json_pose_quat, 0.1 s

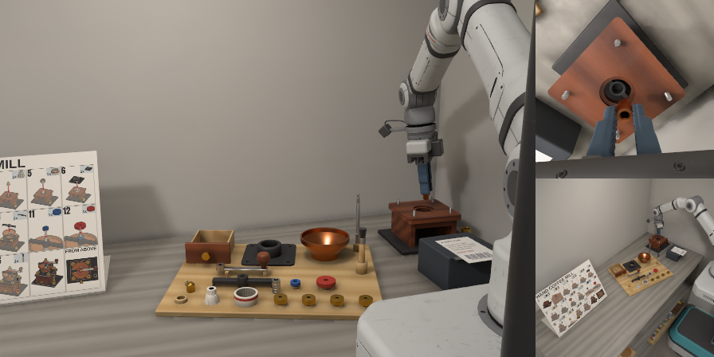R 682 -202 135, -9 -10 -99, 73 -68 1, 17. Base. Camera -391 449 488, 94 -23 -26, -25 -97 -3
{"arm": {"position": [0.682, -0.202, 0.135], "rotation": [0.030, 0.914, 0.399, -0.061], "gripper": 0.017}, "base": [0.000, 0.000, 0.000]}

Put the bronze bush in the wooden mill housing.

{"arm": {"position": [0.678, -0.198, 0.132], "gripper": 0.012}}
